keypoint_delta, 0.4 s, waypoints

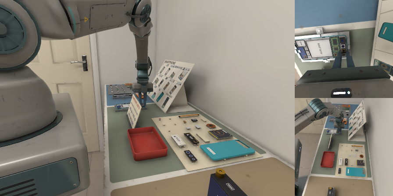R -24 291 854, 0 100 1, 97 0 25, 14. Base. Camera 323, 0 29 96, 100 -1 0

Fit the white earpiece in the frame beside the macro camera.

R500503500505500500496499498 B500500500
